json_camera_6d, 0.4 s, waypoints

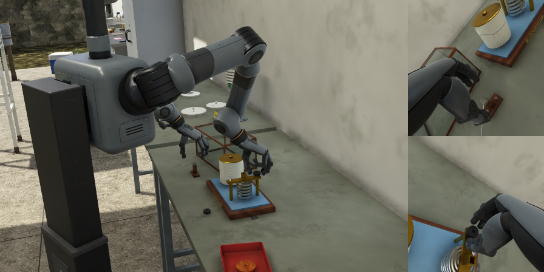R 188 123 1721, 6 94 33, 100 -5 -1, 30, tips 17 23 123, 26 70 125, 6 70 125, -13 40 66. L -44 79 2002, 6 94 34, -98 0 18, 64, tips 17 -6 124, 27 -87 125, 6 -87 124, -16 -87 121. Base. Camera 837, -6 -94 -34
{"right": {"position": [0.188, 0.123, 1.721], "rotation": [-0.005, -0.333, 0.943, 0.998, -0.054, -0.014], "gripper": 0.030, "thumb": [0.017, 0.023, 0.123], "index": [0.026, 0.070, 0.125], "middle": [0.006, 0.070, 0.125], "ring": [-0.013, 0.040, 0.066]}, "left": {"position": [-0.044, 0.079, 2.002], "rotation": [-0.168, 0.340, -0.925, -0.984, -0.003, 0.178], "gripper": 0.064, "thumb": [0.017, -0.006, 0.124], "index": [0.027, -0.087, 0.125], "middle": [0.006, -0.087, 0.124], "ring": [-0.016, -0.087, 0.121]}, "base": [0.000, 0.000, 0.000]}

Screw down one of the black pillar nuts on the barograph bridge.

{"right": {"position": [0.188, 0.125, 1.722], "rotation": [-0.182, -0.322, 0.929, 0.981, -0.120, 0.151], "gripper": 0.030, "thumb": [0.017, 0.023, 0.123], "index": [0.026, 0.070, 0.125], "middle": [0.006, 0.070, 0.124], "ring": [-0.013, 0.040, 0.066]}, "left": {"position": [-0.043, 0.079, 2.002], "rotation": [-0.168, 0.341, -0.925, -0.984, -0.003, 0.177], "gripper": 0.064, "thumb": [0.016, -0.007, 0.124], "index": [0.027, -0.087, 0.125], "middle": [0.006, -0.087, 0.124], "ring": [-0.016, -0.088, 0.121]}, "base": [0.000, 0.000, 0.000]}
